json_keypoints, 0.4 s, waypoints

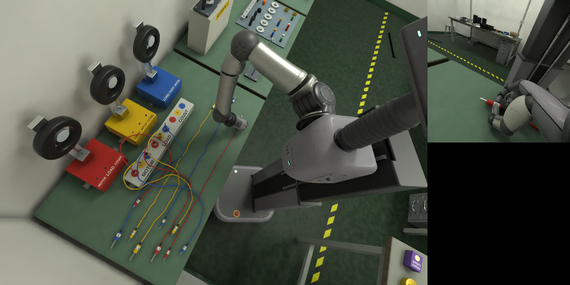R 194 -269 3, -22 -48 -85, -91 42 0, 0, tips 14 29 90, 17 46 91, 6 37 54, -8 34 49. Base. Camera 474 205 891, -15 -36 -92, -99 -2 17
{"arm": {"points": [220.0, -211.4, 104.7, 202.8, -273.3, 2.8, 184.6, -265.0, 2.8], "thumb": [13.9, 28.9, 90.3], "index": [17.4, 45.9, 91.3], "middle": [5.5, 36.6, 54.0], "ring": [-8.0, 33.9, 49.3]}, "base": [0.0, 0.0, 0.000]}

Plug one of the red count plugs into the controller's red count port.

{"arm": {"points": [227.6, -215.6, 190.6, 222.7, -269.0, 82.8, 205.7, -258.7, 80.3], "thumb": [15.8, 32.0, 88.3], "index": [16.4, 41.9, 89.3], "middle": [5.5, 37.1, 53.5], "ring": [-8.6, 35.3, 47.7]}}
